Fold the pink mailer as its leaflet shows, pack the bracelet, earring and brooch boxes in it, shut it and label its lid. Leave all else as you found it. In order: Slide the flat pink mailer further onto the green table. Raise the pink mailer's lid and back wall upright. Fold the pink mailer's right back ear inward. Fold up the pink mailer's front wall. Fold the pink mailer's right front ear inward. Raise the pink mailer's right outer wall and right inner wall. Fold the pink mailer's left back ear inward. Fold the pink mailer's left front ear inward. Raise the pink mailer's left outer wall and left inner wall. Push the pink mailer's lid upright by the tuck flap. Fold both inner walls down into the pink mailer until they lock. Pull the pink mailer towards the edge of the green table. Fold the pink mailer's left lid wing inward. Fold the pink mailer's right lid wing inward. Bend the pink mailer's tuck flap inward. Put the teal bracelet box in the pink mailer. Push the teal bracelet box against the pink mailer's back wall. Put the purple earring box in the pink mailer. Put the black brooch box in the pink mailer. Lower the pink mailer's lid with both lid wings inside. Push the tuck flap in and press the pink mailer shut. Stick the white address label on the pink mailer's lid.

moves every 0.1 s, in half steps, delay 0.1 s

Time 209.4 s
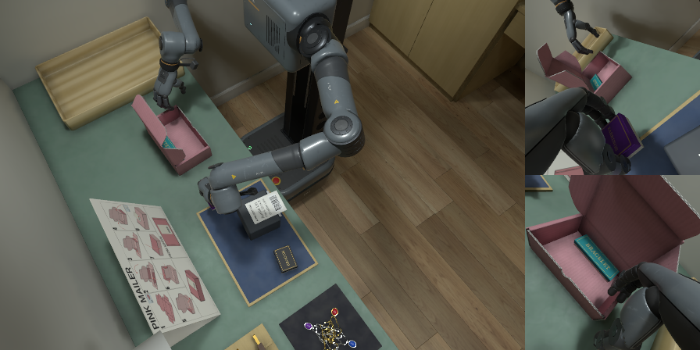C563 R415788477515597519440524423056t517511624i527584625m506583625r484583621e419740579 L457794383489599495551501414050t516488624i526422625m506422624r486457556e548707383

R418468549494478503500t499500500i500498500m500499500r500499500 L475482594e497484501
R416472541492478502500t500502500 L475482594503498499500
R418472510491476504500t500499500 L475482594501496498500
R425472474489476507500 L475484594500496500500
R437474442486478508500 L468492590502496501500
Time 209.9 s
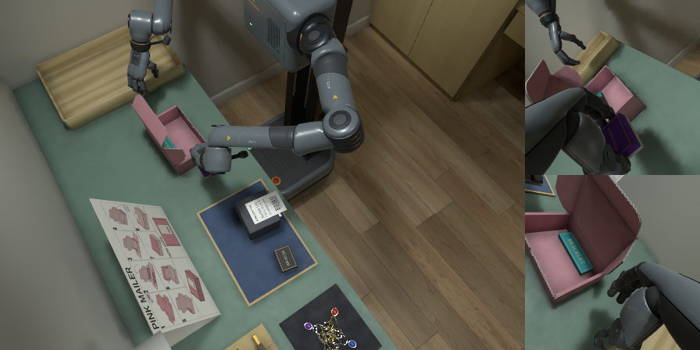C563 R393780482508599513458515410054t517512624i527582625m506582625r484582621e419729586 L450789409490599495554501416050t516488624i526422625m506422624r486457556e546704382

R445478424486478508500 L462502589502496501500e455504497
R449480417487478506500 L451512583499496502500e438508498
R455482423487482506500 L444522579496494502500
R473490452492490505500 L443528578496494502500
R492496486496496502500 L448524572498494503500
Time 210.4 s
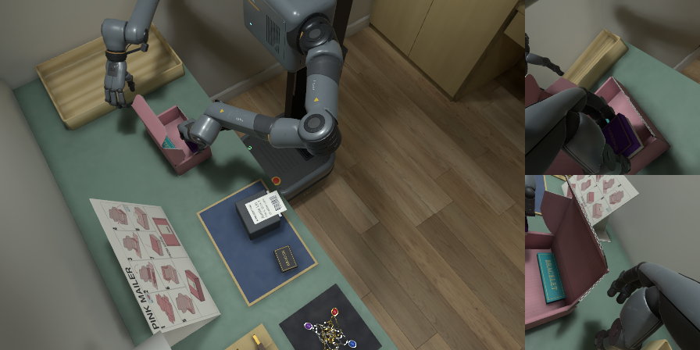C563 R380775463501600503474503403054t517512624i527582625m506582625r484582621e413734570 L437793432490599492558500418050t516488624i526422625m506422624r486457556e529709383

R502498501 L469514544
L491504516
hold
hold
hold
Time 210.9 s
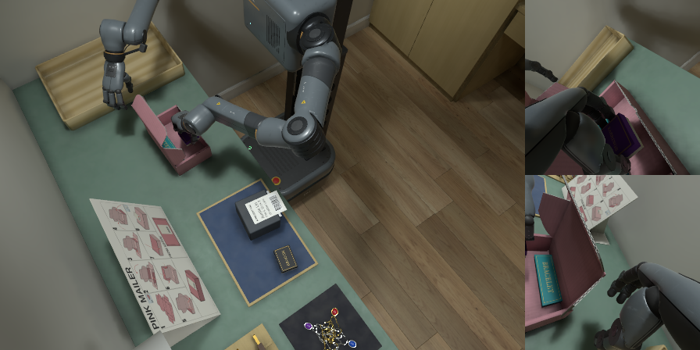C563 R380774463501600502475502403054t517512624i527582625m506582625r484582621e413734570 L433795438489599492559500419050t516488624i526422625m506422624r486457556e524712384

hold
R500500504
hold
hold
hold
L497532501
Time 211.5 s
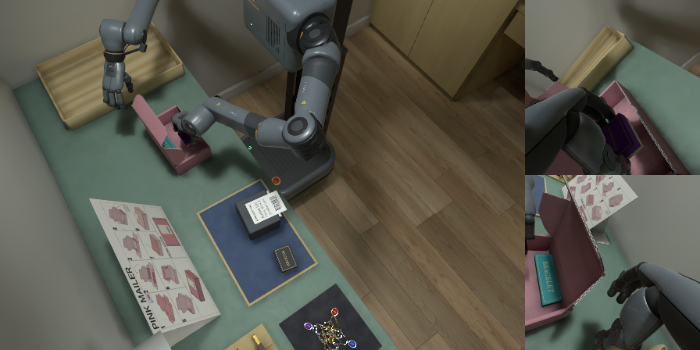C563 R380775463501600502475502403054t517512624i527582625m506582625r484582621e413734571 L433795438488599492559500419050t516488624i526422625m506422624r486457556e524712384

L495562501
L497568501
L500560500
L500550500e489528507
L500540500e490518506
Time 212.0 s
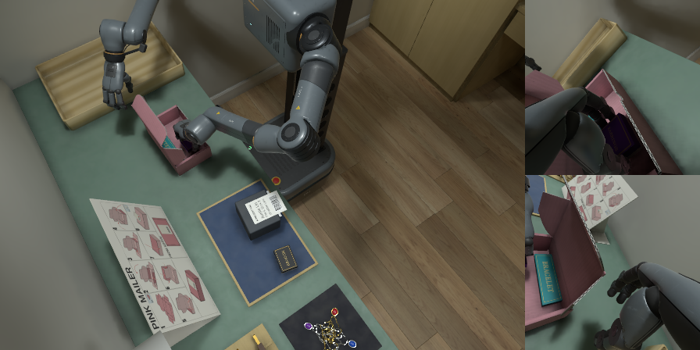C563 R380775463501600502475502403054t517512624i527582625m506582625r484582621e413734571 L432810438489599492559500419050t516488624i526422625m506422624r486457556e520722386

L500522500
L500506500
hold
hold
Lt500494499i500502500m500503499
Lt500501500i500501500m500501500
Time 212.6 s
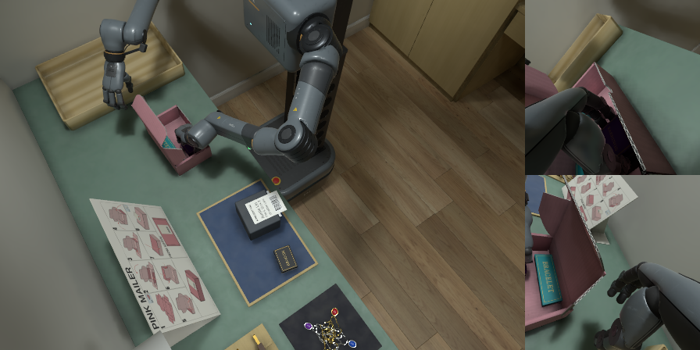C563 R380775463501600502475502403054t517512624i527582625m506582625r484582621e413734571 L432814438488599492559500419050t516488624i526422625m506422624r486457556e519723386

Li500499500m500499500
Lt500501500i500498500m500498500
Lt500501500i500497500m500497500
Lt500502500i500497500m500497500
Lt500505500i501494500m500494500r500502504
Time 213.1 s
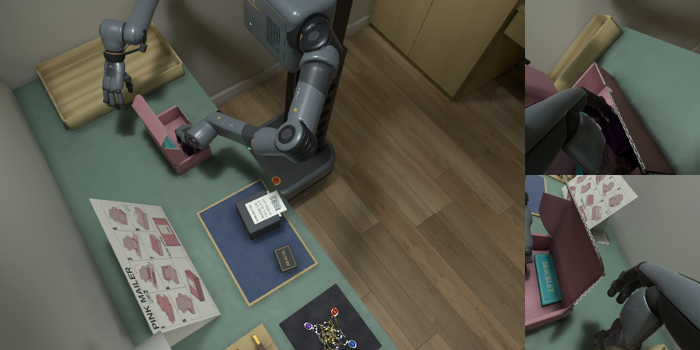C563 R380775463501600502475502403054t517512624i527582625m506582625r484582621e413734571 L432814438489599492559500419056t516491624i527418625m506419624r486457556e519723386

Lt501503500r500503506
Lt501501500m500496500r500502507
Lr500501506
Lr500500504
hold
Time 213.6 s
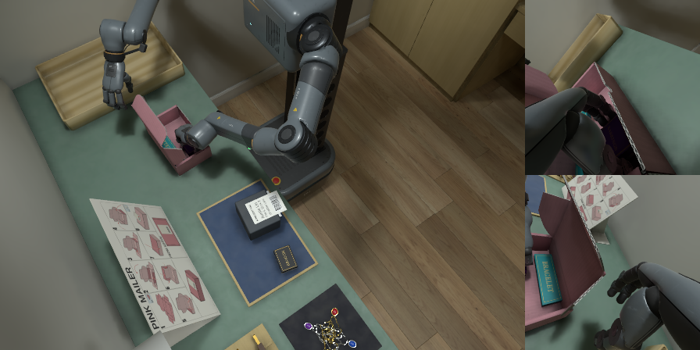C563 R380775463501600502475502403054t517512624i527582625m506582625r484582621e413734571 L432814438488599492559500419064t517494624i527414625m506413624r487460565e519723386

L500484500r500500501
L501454503r500500501
L503430499503494499500
L509420493505488499500
L524426475508482498500
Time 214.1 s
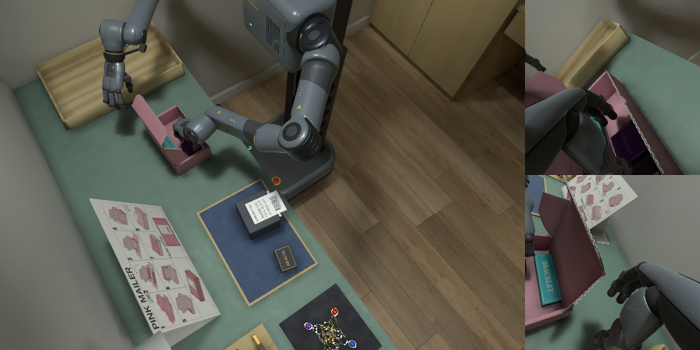C563 R380775463501600502475502403054t517512624i527582625m506582625r484582621e413734571 L433801437489599493563501422064t517494624i527414625m506413624r487460567e524716384

L542442444511478502500
L556454424509476505500
L561460420509476505500
L558460421507476504500e594446509
L558460421507476504500e587446519
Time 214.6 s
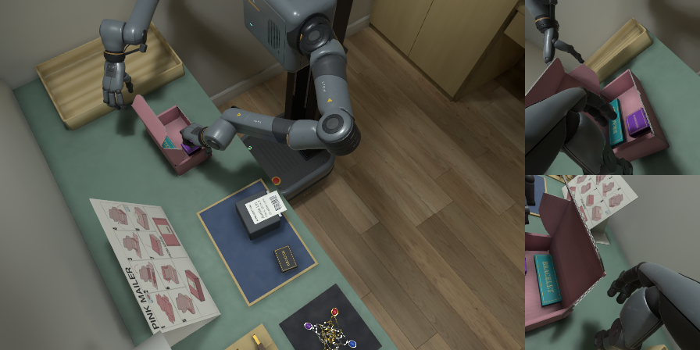C563 R380775463501600502475502403054t517512624i527582625m506582625r484582621e413734571 L447787418486599499578510439064t517494624i527414625m506413624r487460567e549703383

L556458421507478504500
L558460421507478504500
L559460419507476504500
L559460419507476504500
L558466421508476502500
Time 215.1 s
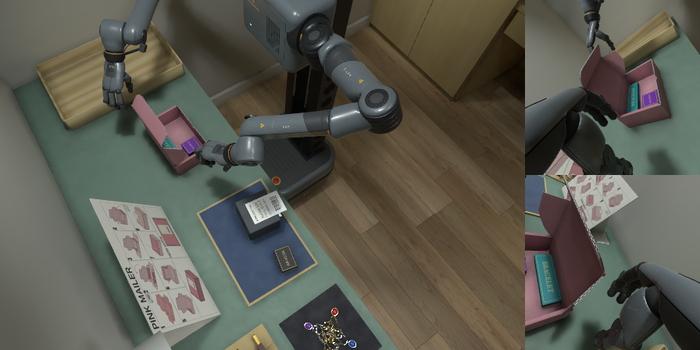C563 R380775463501600502475502403054t517512624i527582625m506582625r484582621e413734571 L463776396481598501589518459064t517494624i527414625m506413624r487460567e571692392

L560478422506474501500
L561498420502474497500
L562522423500474493500
L563536425498472492500
L564540424496472491500
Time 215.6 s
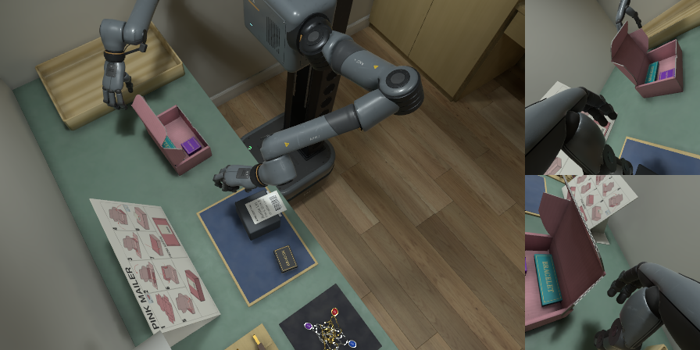C563 R380775463501600502475502403054t517512624i527582625m506582625r484582621e413734571 L480777375483599498597516483064t517494624i527414625m506413624r487460567e580687399

L563540425494472490500
L564540426494472490500
L563538425495472492500
L563538425495472492500
L563540425496472491500
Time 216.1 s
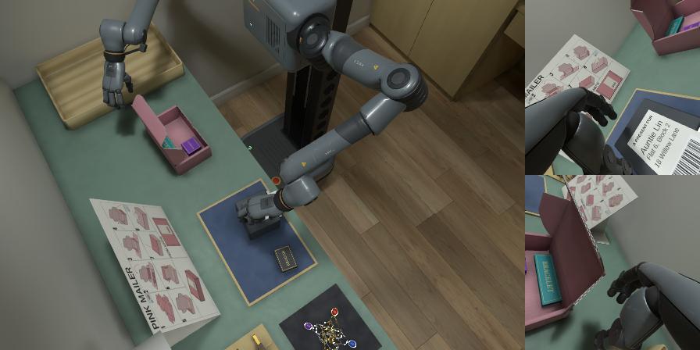C563 R380775463501600502475502403054t517512624i527582625m506582625r484582621e413734571 L498788354493599491599508509064t517494624i527414625m506413624r487460567e581687400

L564540424494472490500
L563538425493472491500
L563538425495474492500
L549530441497480494500
L523514472498490496500
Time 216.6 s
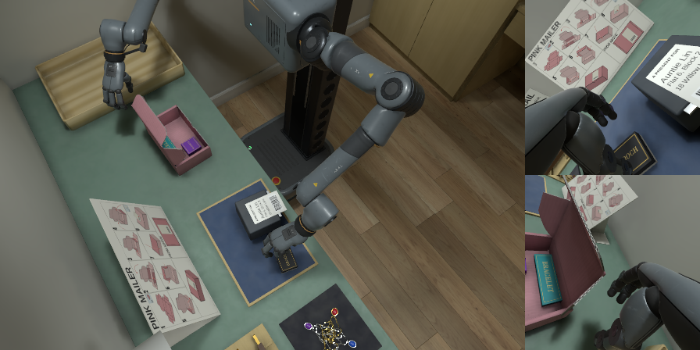C563 R380775463501600502475502403054t517512624i527582625m506582625r484582621e413734571 L514798335504599487594501533064t517494624i527414625m506413624r487460567e579691397

hold
hold
hold
hold
L503534495t500501500i500498500m500498500
